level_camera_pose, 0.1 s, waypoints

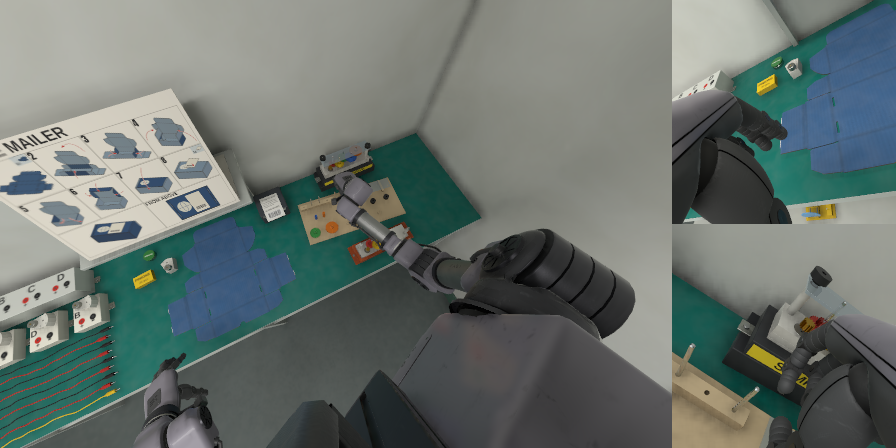R 19 822 463, -3 100 5, -33 -6 94, 9, tips 16 29 108, 22 63 109, 5 43 74, -11 40 66, -27 38 59. L -397 722 -165, 0 100 0, 74 0 -67, 96, tips 15 12 123, 26 -105 124, 5 -106 125, -16 -106 122, -40 -102 103. Base. Camera 1727, 0 93 36, 100 0 0
R505705366497600505467494594009t500500500i500500500m500500500r500500500l500500500 L401681209500600500574500433096t500500500i500500500m500500500r500500500l500500500 B500500500

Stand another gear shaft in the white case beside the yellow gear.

R502709370497600506467493594009t501500499i500500501m500499499r500499500
